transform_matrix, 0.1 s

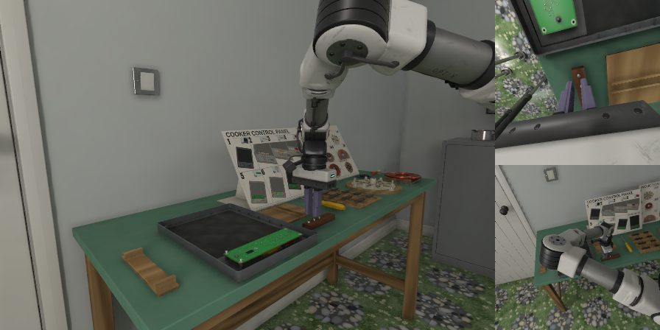R 632 -147 51, 1 -1 -100, 90 -44 1, 14. Base. Camera 529 595 299, 36 -92 -16, -93 -37 -2
matrix: 0.440 0.898 0.010 0.632 0.898 -0.440 -0.006 -0.147 -0.001 0.012 -1.000 0.051; gripper: 0.014
base: 0.000 0.000 0.000

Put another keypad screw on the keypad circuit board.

matrix: 0.441 0.897 0.003 0.620 0.897 -0.441 -0.003 -0.185 -0.001 0.004 -1.000 0.052
